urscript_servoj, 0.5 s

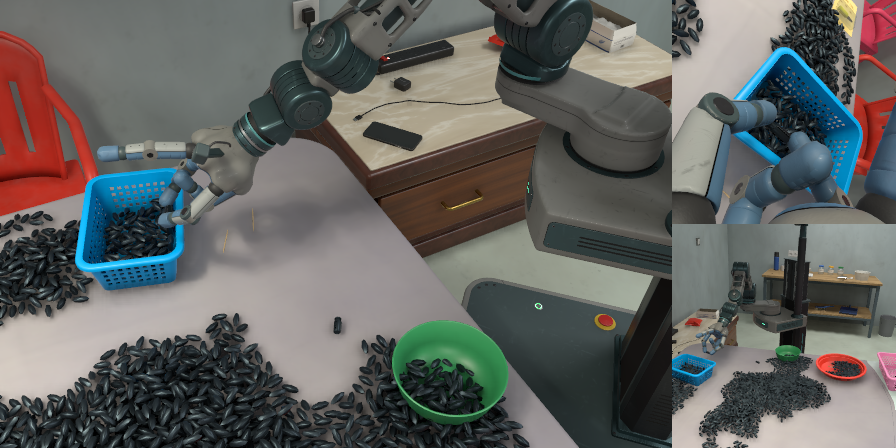R joints 24 -74 42 94 16 -4 105, 674 349 835, 67 39 -63, 49 -87 -1, 22, tips 0 -23 159, 124 0 138, 0 19 157, 24 0 99. Torso joints 494. Camera 207 971 1488, 23 -69 -68, -95 -32 0
servoj([0.4130, -1.2919, 0.7258, 1.6417, 0.2747, -0.0779, 1.8312])
rq_move(220)
set_thumb([0.000, -0.023, 0.159])
set_index([0.124, 0.000, 0.138])
set_middle([0.000, 0.019, 0.157])
set_ring([0.024, 0.000, 0.099])
set_torso([0.494])

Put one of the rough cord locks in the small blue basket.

servoj([0.1541, -0.9880, 0.9833, 1.2701, 0.5095, 0.0864, 1.9716])
rq_move(243)
set_thumb([0.000, -0.019, 0.158])
set_middle([0.000, 0.014, 0.155])
